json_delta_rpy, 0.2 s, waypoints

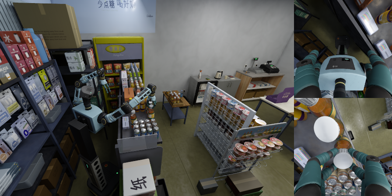R 398 -564 197, -1 0 -100, 26 -96 0, 20, tips 19 -18 130, 19 18 130, -19 18 130, -19 -18 130. L 285 -17 300, 0 0 -100, 0 -100 0, 112, tips 19 66 131, 19 -66 131, -19 -66 131, -19 66 131. Base. Camera -554 -1062 926, 75 43 -50, 50 -87 0

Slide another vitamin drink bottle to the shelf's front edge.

{"right": {"position": {"x": 0.1, "y": 0.7, "z": -0.8}, "rotation": {"roll": 0.0, "pitch": 0.1, "yaw": 0.0}, "grip": 0.05, "thumb": {"thumb_x": -1.0, "thumb_y": 12.0, "thumb_z": -4.0}, "index": {"index_x": 1.0, "index_y": -20.0, "index_z": -8.0}, "middle": {"middle_x": 1.0, "middle_y": -20.0, "middle_z": -8.0}, "ring": {"ring_x": 1.0, "ring_y": 19.0, "ring_z": -8.0}}, "left": {"position": {"x": 0.1, "y": 0.1, "z": -0.1}, "rotation": {"roll": 0.1, "pitch": 0.0, "yaw": 0.0}}}
